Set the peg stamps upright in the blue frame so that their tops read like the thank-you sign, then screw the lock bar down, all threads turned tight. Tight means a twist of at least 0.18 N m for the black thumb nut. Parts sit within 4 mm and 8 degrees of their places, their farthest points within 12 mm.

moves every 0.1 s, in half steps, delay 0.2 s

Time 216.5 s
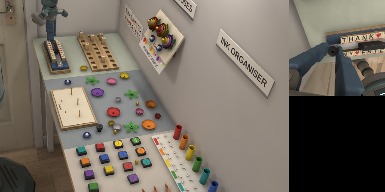C539 R414751647500600500484500401024e389602611

R491496506502612501500
R493496507503610499500
R496496507503602499500
R497496505503588499500
R498496503503562499510
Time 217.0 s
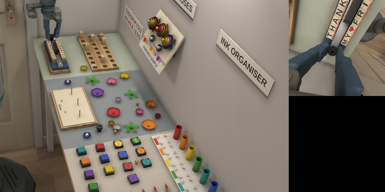C539 R412751648500600499409500459024e387603612

R498496499503528499507
R499496497
R499496497500500500500
R499498497500500500500
hold
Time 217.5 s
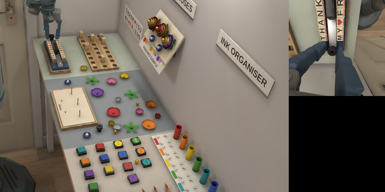C539 R411751649500600500400500495031e387603612

R499496494500486500500
R497492493500460500500
R498492489500434500500
R501494487500412500500
R506496487500402500500
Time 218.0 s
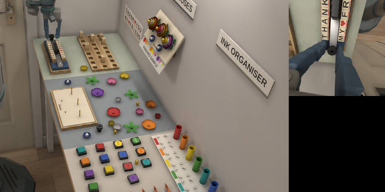C539 R411750649500600500403500476031e387602612

R507496488500398500500
R509498489500398500500
R511498490500398500500
R511498493500398500500
R512498496500398500500
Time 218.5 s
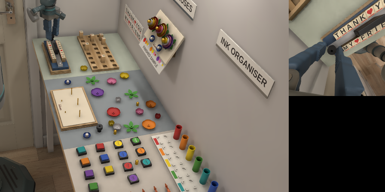C539 R413750646500600500457500410031e388601610

R513498499498404499500
R511500502499414497500
R505502503501432498500
R502502501500454500500
R502500501500474500469
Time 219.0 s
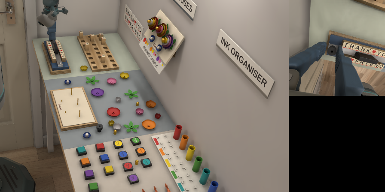C539 R416750647500600500539500408031e389602610

hold
hold
hold
R498498496500516500500
R495498497502542501500
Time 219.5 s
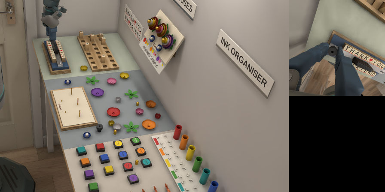C539 R416751647500600500553500415024e390603611

R493498496502570501500
R490498496502592501500
R488498497502604501500
R488498500502608501500
R489498502502610501500
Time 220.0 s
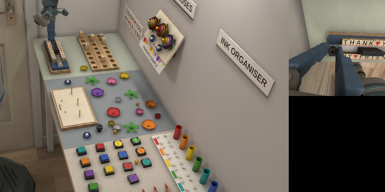C539 R415751647500600500501500400024e389602611

R490498505503610499500
R491498506503610499500
R493498507503608499500
R493498507503600499500
R496498507503586499500
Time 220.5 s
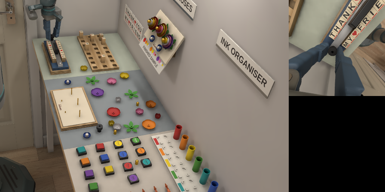C539 R412751648500600499417500444024e387602612

R498498503503560499500
R500498500502528501500
hold
R499498497
R499498497500500500500
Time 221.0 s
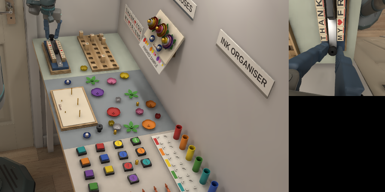C539 R412751650500600500400500495024e387603612

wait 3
R499498497500500500510
R499498497500500500507
hold
hold
R499494494500484500500
R496492491500452500500
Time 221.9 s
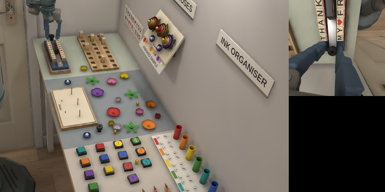C539 R411751650500600500400500495031e387603612

R499490487500420500500
R502494485500396500500
R509496486500384500500
R510498488500380500500
R514498490500378500500
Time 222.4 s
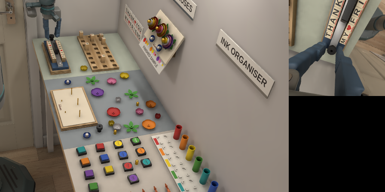C539 R411750648500600500416500447031e387601611

R514498492500378500500
R514498497500386500500
R512500500498398499500
R508502503499418497500
R503502502500444500500
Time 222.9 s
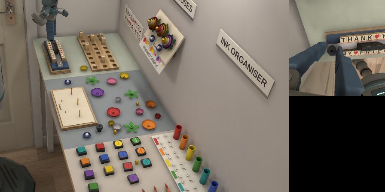C539 R415750646499600500507500400031e389602610

R502500501500470500469
R501500498500488500500
hold
hold
hold
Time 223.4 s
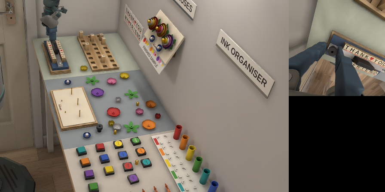C539 R416751647500600500550500413027e390603611

hold
R498496496500516500500
R495496497502542501500
R492498497503570499500
R490498496501590498500
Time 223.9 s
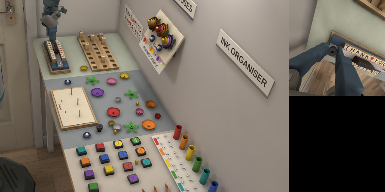C539 R416751647500600500546500411024e390603611

R489498498502602501500
R488496500502606501500
R489496502502606501500
R491496504502606501500
R491496506502606501500
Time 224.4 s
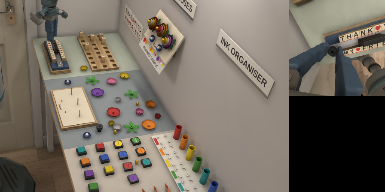C539 R414751647500600500469500405024e388602611

R493496507503606499500
R495496508503598499500
R496496507503584499500
R498496503503560499510
R500496500503528499507
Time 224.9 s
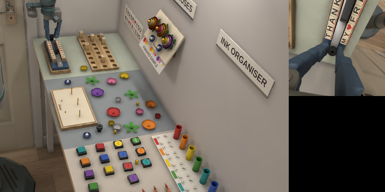C539 R412751649500600499405500468024e387603612

hold
R499496497
R499496494500484500500
R498492492500458500500
R499490487500428500500
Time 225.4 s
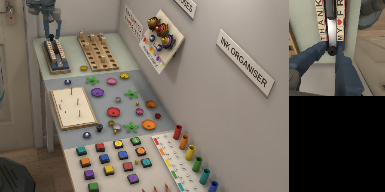C539 R411751650500600500400500495031e387603612

R501494487500406500500
R506498487498396499500
R507498488498392499500
R509496489500390500500
R513496491500390500500
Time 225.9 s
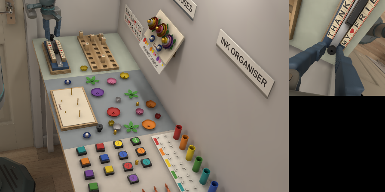C539 R412750647500600500424500435031e387601611

R513500494500396500500
R511502498498408499500
R507504500498428499500
R503502502500450500500
R502500501500472500469
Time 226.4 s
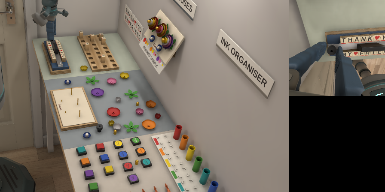C539 R415750646500600500507500400031e389602610

hold
hold
R499498497
R498498496502512501500
R496498495502534501500
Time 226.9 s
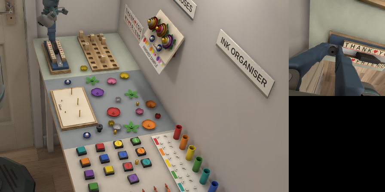C539 R415751647500600499531499405024e389603611

R493498496501556498500
R492498497501574498500
R491498499502582501500
R490498501502586501500
R492498502502580501500
